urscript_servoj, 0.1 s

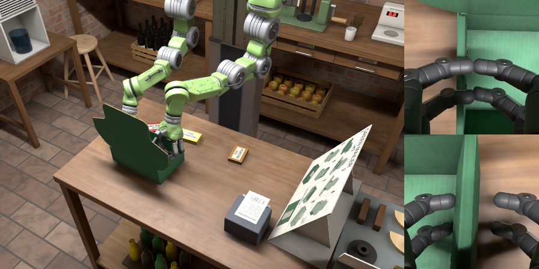R joints -8 -13 81 36 25 -80 121, 653 -111 21, 57 11 -82, 4 -99 -11, 37, tips 18 -23 131, 18 30 131, -18 29 131, -18 -30 131. L joints -11 6 83 20 31 -108 133, 644 104 79, 34 -1 -94, -3 -100 0, 0, tips 19 8 130, 18 -5 130, -18 -4 126, -18 8 132. Torso joints 622. Base. Camera 1394 730 1071, -63 -39 -67, -52 85 -1
servoj([-0.1374, -0.2348, 1.4077, 0.6254, 0.4323, -1.4017, 2.1032]) # right
rq_move(180) # right
set_thumb([0.018, -0.023, 0.131]) # right
set_index([0.018, 0.030, 0.131]) # right
set_middle([-0.018, 0.029, 0.131]) # right
set_ring([-0.018, -0.030, 0.131]) # right
servoj([-0.1895, 0.0991, 1.4412, 0.3571, 0.5462, -1.8833, 2.3183]) # left
rq_move(255) # left
set_thumb([0.019, 0.008, 0.130]) # left
set_index([0.018, -0.005, 0.130]) # left
set_middle([-0.018, -0.004, 0.126]) # left
set_ring([-0.018, 0.008, 0.132]) # left
set_torso([0.622])
set_base([0.000, 0.000, 0.0000])

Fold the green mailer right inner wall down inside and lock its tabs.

servoj([-0.1469, -0.2446, 1.4120, 0.6381, 0.3958, -1.3930, 2.1207]) # right
rq_move(238) # right
set_thumb([0.018, -0.012, 0.124]) # right
set_index([0.018, 0.007, 0.120]) # right
set_middle([-0.018, 0.006, 0.120]) # right
set_ring([-0.018, -0.006, 0.120]) # right
servoj([-0.1866, 0.0919, 1.4230, 0.3632, 0.5385, -1.8559, 2.3050]) # left
rq_move(254) # left
set_thumb([0.019, 0.007, 0.129]) # left
set_index([0.018, -0.003, 0.128]) # left
set_middle([-0.018, -0.002, 0.128]) # left
set_ring([-0.018, 0.002, 0.128]) # left
